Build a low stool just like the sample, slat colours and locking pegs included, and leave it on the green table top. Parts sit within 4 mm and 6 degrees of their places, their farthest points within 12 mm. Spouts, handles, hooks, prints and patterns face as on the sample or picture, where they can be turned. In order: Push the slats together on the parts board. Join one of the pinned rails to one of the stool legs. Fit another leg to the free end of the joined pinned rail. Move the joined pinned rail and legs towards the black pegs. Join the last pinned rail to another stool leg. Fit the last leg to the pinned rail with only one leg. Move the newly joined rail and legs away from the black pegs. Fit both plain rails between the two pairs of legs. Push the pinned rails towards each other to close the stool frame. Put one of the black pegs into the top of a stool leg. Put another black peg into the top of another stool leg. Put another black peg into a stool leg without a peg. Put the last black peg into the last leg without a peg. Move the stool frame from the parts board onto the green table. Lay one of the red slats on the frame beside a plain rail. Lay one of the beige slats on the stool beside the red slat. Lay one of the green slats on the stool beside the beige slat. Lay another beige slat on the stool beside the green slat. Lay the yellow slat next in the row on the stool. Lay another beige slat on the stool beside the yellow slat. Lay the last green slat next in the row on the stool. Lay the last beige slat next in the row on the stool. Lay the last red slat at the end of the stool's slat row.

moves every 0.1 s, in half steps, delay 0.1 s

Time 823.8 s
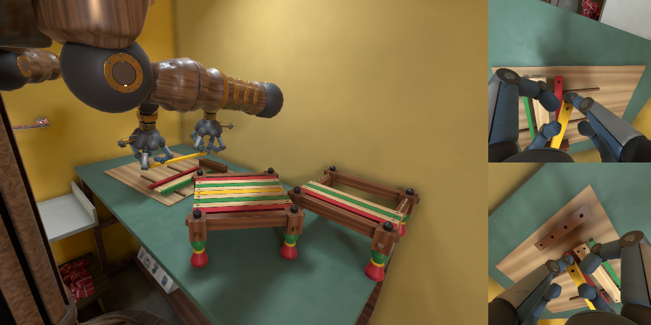C521 R458596537488598514453507412017t500497680i534500632m500534632r466500632e519518437 L403596486482597519404486477017t500502680i534500632m500466632r466500632e330501526

R499496494t500510494 L504494500502502499500t500491495
Rt500510494
Rt500510494 Lt500490495
Rt500510494 Lt500490494 B500499500
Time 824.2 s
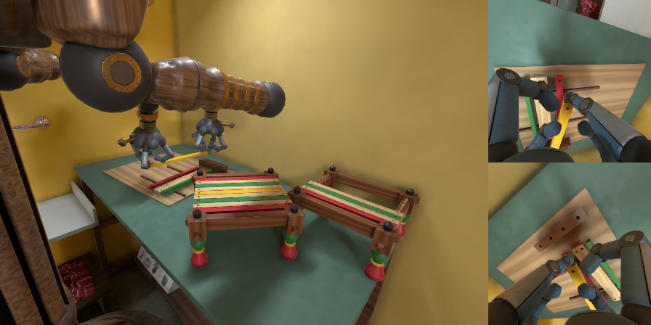C521 R459596537489598514452507412016t500499679i534500632m500534632r466500632e520518437 L403596486482597519403487478017t500502680i534500632m500466632r466500632e331500526

Lt500489494 B498491500
Rt500511494 Lt500490494 B494476499
Lt500490494 B491463498
B490458497
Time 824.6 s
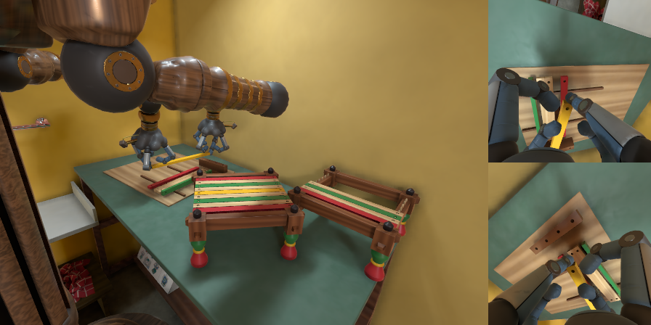C521 R466596531489599513452506412017t500498680i534500632m500534632r466500632e527518430 L409596480483597519403487478016t500501680i534500632m500466632r466500632e338500520

Rt500512493 Lt500490493 B491462496
Lt500490493 B494474498
Rt500512493
Rt500512492 Lt500490494
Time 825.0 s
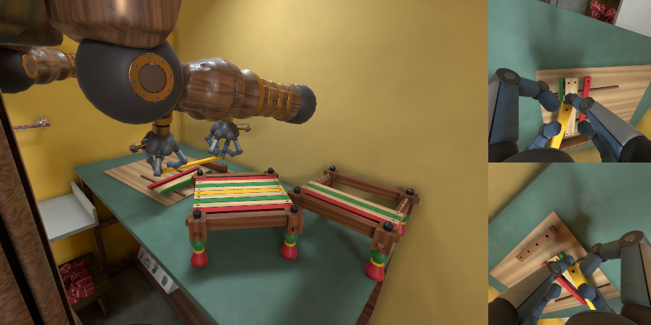C521 R478595520488598514451507413016t500499680i534500632m500534632r466500632e536518420 L421595469482596520403486479015t500500678i534500632m500466632r466500632e348500511

R481504504 Lt500489493
hold
Lt500488493
hold
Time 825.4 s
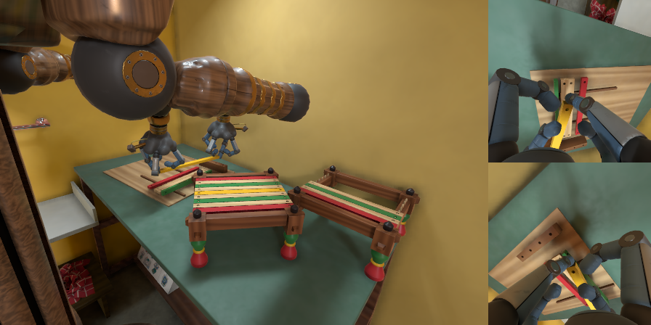C521 R475596522489598514452507413015t500499679i534500632m500534632r466500632e535518422 L418596472482597519403486479015t500500678i534500632m500466632r466500632e347500512

hold
Rt500512493 Lt500489494
hold
hold
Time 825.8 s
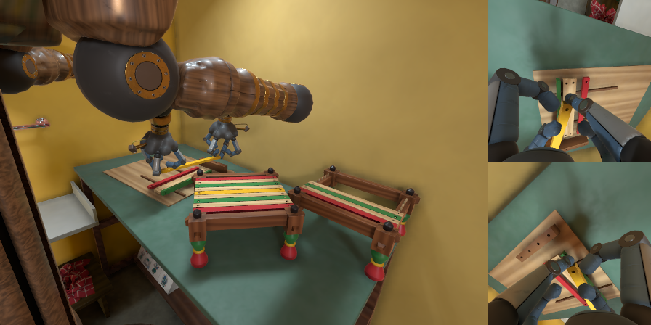C521 R476596522489598514452507413015t500499679i534500632m500534632r466500632e535518421 L419596471482597519403486479015t500500679i534500632m500466632r466500632e347500512

hold
R504494486498502501500 L513492499501502497500
R520488478498506501500t500513492 L521486497503506496500t500490493
R543478462498510501500 L536476494503512498500
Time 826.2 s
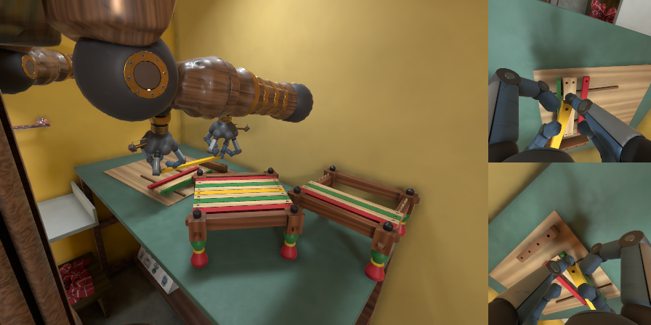C521 R479594520489598514449506414015t500499679i534500632m500534632r466500632e538518419 L420594471484597520403487481015t500500679i534500632m500466632r466500632e348500512

R563470449498514501500e552486450 L550468491502516499500
R579462440499518503500e560484439 L559460487502520499500t500489493
R585458434499522503500e563482428 L566456486502522499500
R589460430498522501500 L569458489501524497500
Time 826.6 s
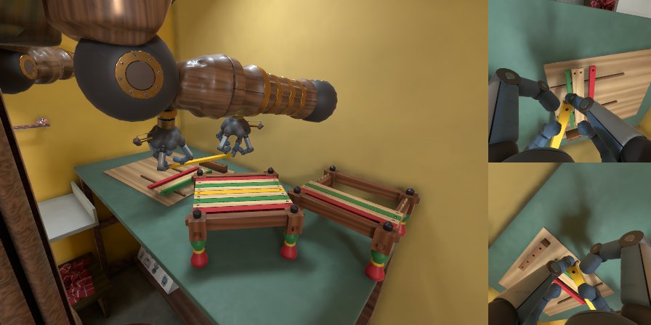C521 R497587509491598516437507422015t500500679i534500632m500534632r466500632e551514405 L432587468486597522401487495015t500501679i534500632m500466632r466500632e360495512

R588462428497522499500 L572462490501524497500
R588466428498524501500e549486424 L572466490502524499500e564480496
R589470425498524501500e546486417 L575468490502526499500t500488493e564480492
R589476425498524501500t500512492e542490415 L579472490501526497500e561486491
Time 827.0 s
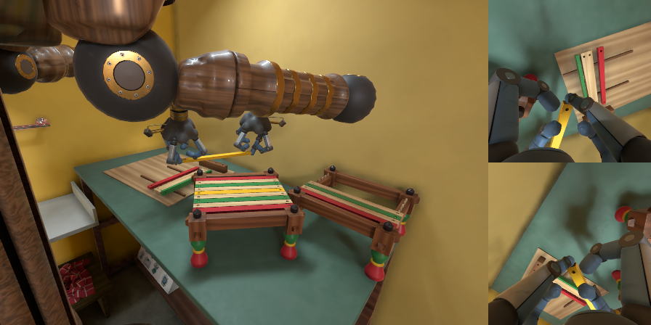C521 R518579493495598517424507435015t500500679i534500632m500534632r466500632e564510385 L447580466491597524402487514015t500500679i534500632m500466632r466500632e373491511

R588478424498524501500e534492417 L581476489501526497500e560488489
R586480425497524502500e529494417 L584480490501526497500
R585484423498524501500e526496415 L586484491501526497500
R585490423498524501500e521498415 L589488492502526495500
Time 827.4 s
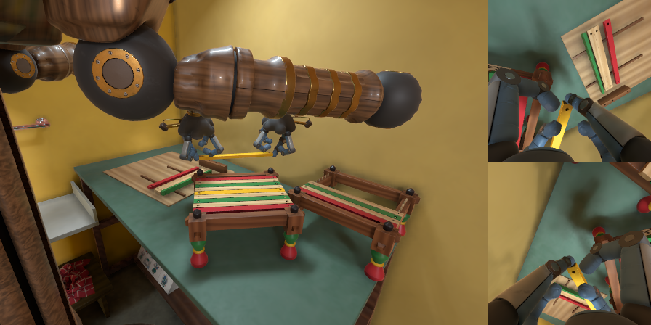C521 R540575476498598518413507451015t500500678i534500632m500534632r466500632e571508364 L464576463495597525407487533015t500500679i534500632m500466632r466500632e387489508

R584492421498526501500e517500415 L591490491502526495500
R582494422498526501500e512496415 L593492490501528497500
R581496420498526501500e508498420 L595494490501528497500
R581494420498526501500e505500422 L598492491500528496500
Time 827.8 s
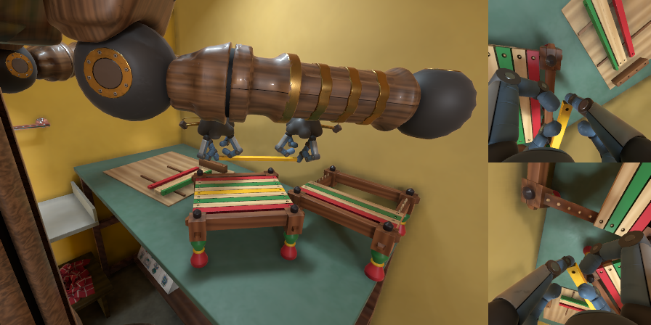C521 R561574459502598517405507470015t500500679i534500632m500534632r466500632e574507343 L484575461500597526415487551015t500500679i534500632m500466632r466500632e401489504

R580494418498526501500e500502427 L602492489500528496500
R580494418498528501500e498498426 L605492487500528496500
R580496418500528500500t500512493e494502428 L609494485502530495500
R579496419500528500500e493500433 L613494485502530495500t500488493
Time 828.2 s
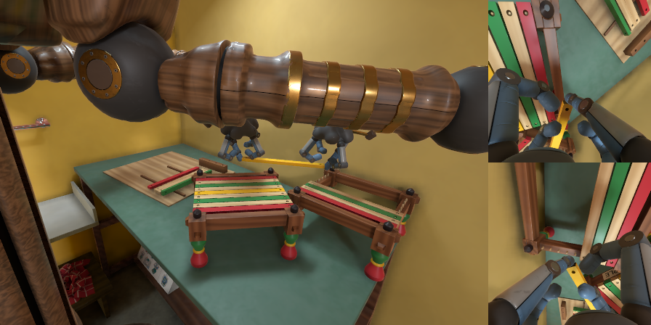C521 R581573440506599516401507491015t500500679i534500632m500534632r466500632e574507324 L507574459506597525428487568015t500500679i534500632m500466632r466500632e415490497

R579494419500528500500e490500437 L616492486500530496500
R578494418498530501500e489500444 L618492485500532496500
R578494418498530501500e488496445 L623492482500532496500
R574496420500528500500e488502454 L624494479500530496500
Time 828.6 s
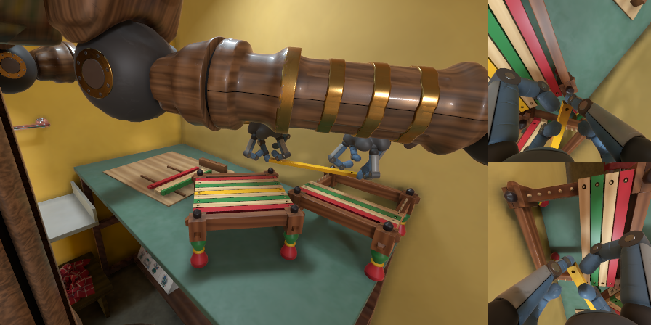C521 R600572421509599514401507513015t500500679i534500632m500534632r466500632e571506309 L532573456511597522445487583015t500500679i534500632m500466632r466500632e431492486

R574494422500528500500t500513492e488498458 L625492478502530495500
R569494427500528500500 L622492476502530495500
R561500434500526500500 L614498475502530495500
R543522453500520500500 L585520480500522496500t500488492
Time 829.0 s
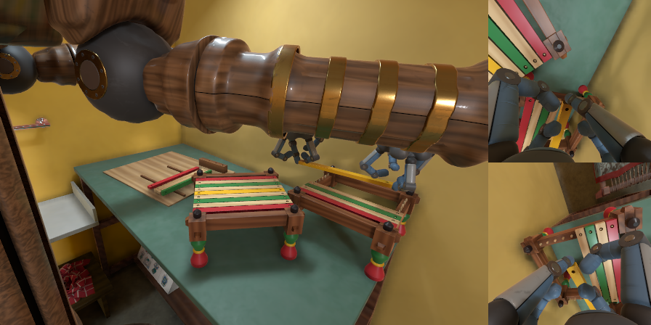C521 R617572403512599512406507534015t500500679i534500632m500534632r466500632e568506299 L559573453516597519465487593015t500500679i534500632m500466632r466500632e447496470

R523542476500512500500 L551542485500512496500e535530451
R506544494t500513491 L525544491
R494534506e501514506 L509530491t500490493
R490516508t500512492e502508508 L501514490500502496500t500490493
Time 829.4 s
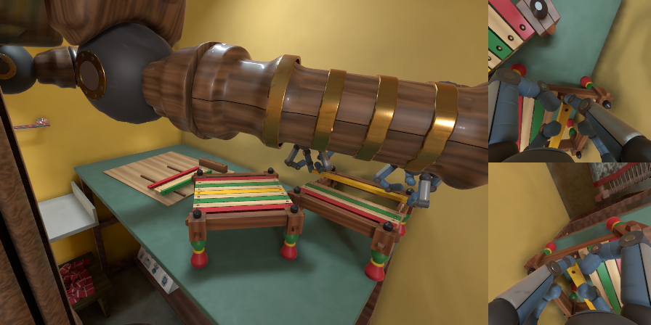C521 R622581399512599511408507539014t500500678i534500632m500534632r466500632e567510297 L566582452517597519469487594014t500499678i534500632m500466632r466500632e452501464

Lt500490493
Lt500489493
L501498490t500488493
hold
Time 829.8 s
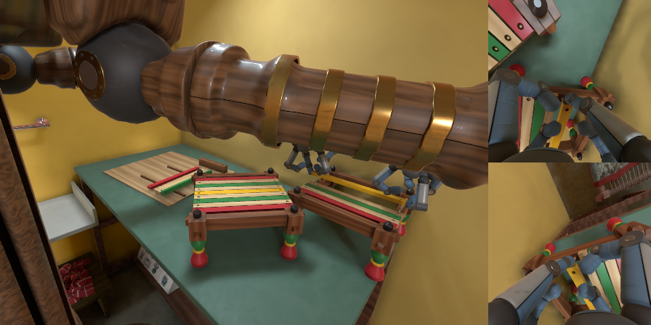C521 R621582399513599511408508539014t500501678i534500632m500534632r466500632e567510297 L566582452518596519469487594015t500500678i534500632m500466632r466500632e452502464

hold
Rt500511493 Lt500489493
R492504507 L501502490
R495520503 L503516485
R497532502 L504526482
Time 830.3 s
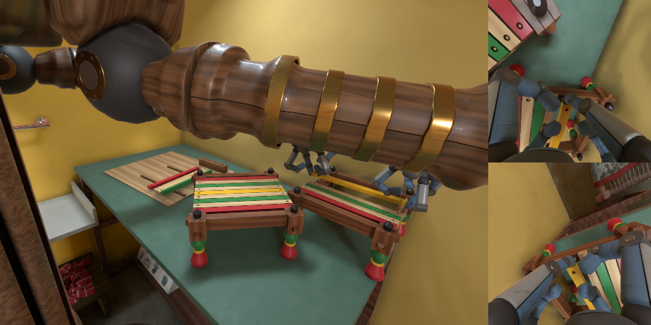C521 R622584399513599510408508539014t500500678i534500632m500534632r466500632e567512297 L566584451518596519469487594014t500499678i534500632m500466632r466500632e452503464

R496526505 L506522485t500490494
R495514507 L506510490
R493508508 L502506492
R491506509t500511494 L500506491
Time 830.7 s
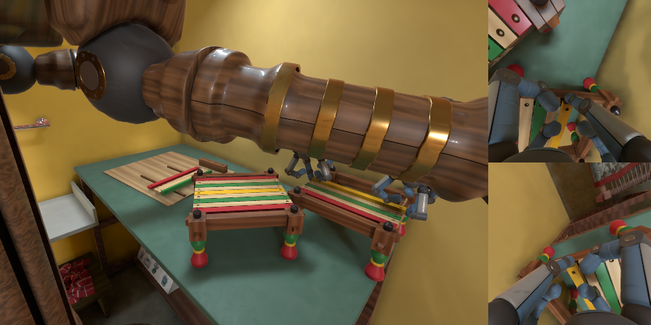C521 R622588398513599511408508539014t500500678i534500632m500534632r466500632e566514297 L567588451518597519469487594015t500500679i534500632m500466632r466500632e452505463

R490504508
R492502507
hold
hold
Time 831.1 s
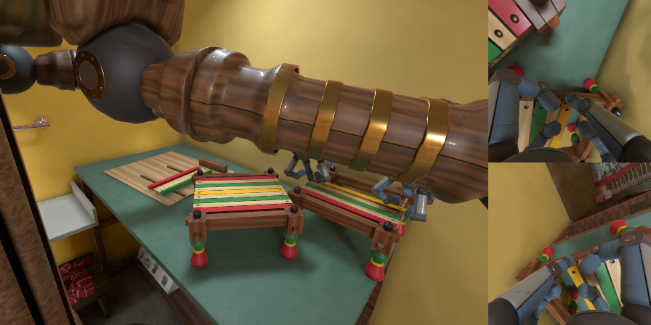C521 R622589398513599511408508539014t500501679i534500632m500534632r466500632e566515297 L566589451518596519469487594015t500500679i534500632m500466632r466500632e452506463

R492502507t500510493 L502500492
R497506502 L497504495
R508504493 L486502503
R516500484t500508495 L477498513
R515488482t500506496e500494500 L477490517t500495497e487492518
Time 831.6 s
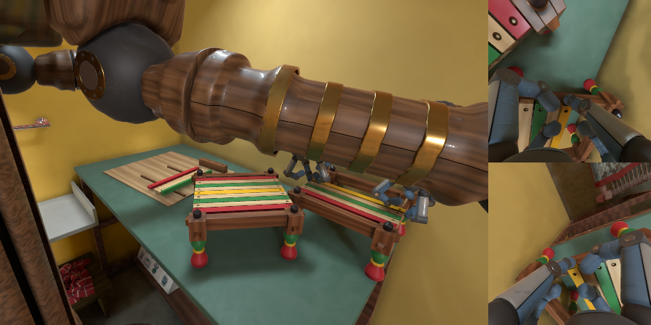C521 R624590397512599511408507539008t500507674i534500632m500534632r466500632e566516297 L565590452519596519470488594008t500493675i534500632m500466632r466500632e450506466

R511478487t500497502e502484499 L482478512t500503502
R499468498t500492506e504488507 L496468500t500508505
R484466511t500491506e506488510 L511466487t500509505
R469478526t500494503 L527476471
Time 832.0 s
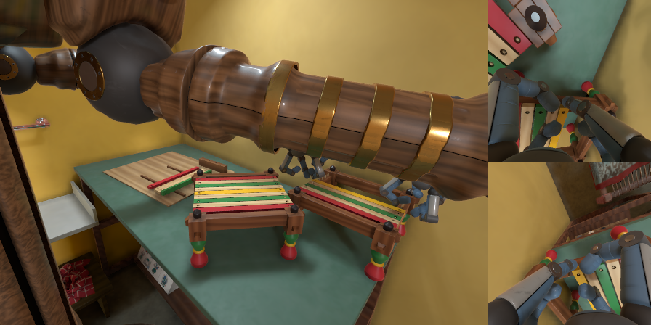C521 R625585396512599511408507539011t500504677i534500632m500534632r466500632e566512296 L563585454519596518470488595011t500496676i534500632m500466632r466500632e450502467

R461494533 L532494464
R472506525 L522506474
R489514509 L504514491
R495516503 L497516499
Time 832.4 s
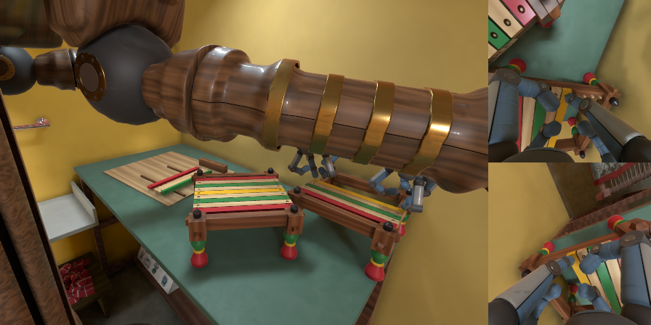C521 R620585401513599511408507539015t500500678i534500632m500534632r466500632e567513298 L569585448518597518470488594015t500500679i534500632m500466632r466500632e454504460

R494518501 L496516500
R496520500t500499501 L496518497
hold
L498516497t500502502
